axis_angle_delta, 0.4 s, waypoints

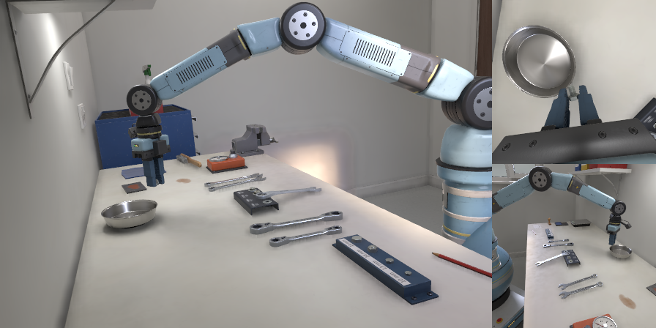R 940 390 107, 1 1 -100, -13 -99 -1, 20. Camera 217 1195 372, 46 -86 -22, -89 -46 -9

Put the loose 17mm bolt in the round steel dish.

position: 2.5 7.0 -2.8; rotation: 0.01 -0.17 0.99 2.4; gripper: 0.0
